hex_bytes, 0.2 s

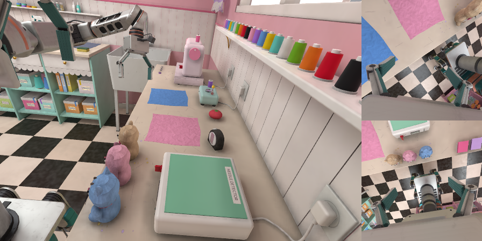R -230 120 329, 0 100 0, -3 0 -100, 144. L -177 303 836, 5 93 -36, -70 -23 -68, 144. Camera 1296, 5 52 85, 100 -9 0

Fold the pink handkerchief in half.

8018008008008008000008ED7DD8F17FA7A49B9000
